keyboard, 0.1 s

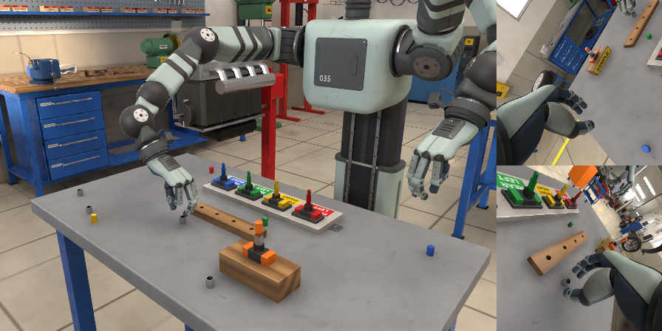R -145 374 780, 1 100 0, 83 0 -56, 29, tips 12 19 104, 20 60 105, 5 60 105, -8 34 55. L 288 258 603, 0 100 1, 84 -1 54, 22, tips 12 -22 105, 20 -56 105, 5 -56 105, -9 -34 55. Base. Camera 411, 0 34 94, 100 0 0

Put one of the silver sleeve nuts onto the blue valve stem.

R> d1 f5 s1 x4 thumb 0 3 0 index 0 -3 0 middle 0 -2 0 L> x1
